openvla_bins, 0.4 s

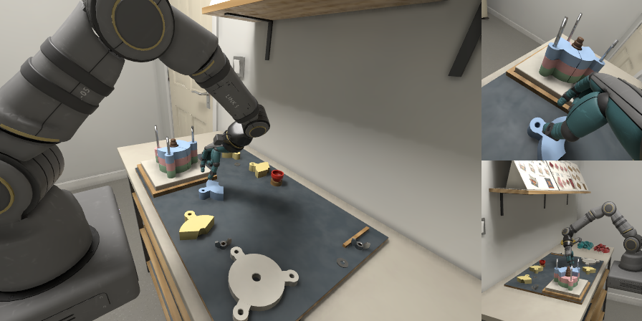R -99 34 627, -33 91 24, -58 -39 72, 21, tips 13 16 104, 13 62 105, 5 36 62. Base. Camera 409, 5 -89 -45

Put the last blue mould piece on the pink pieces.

128 140 132 127 127 129 66 128 128 128 128 128 128 128 128 128 128 128 128
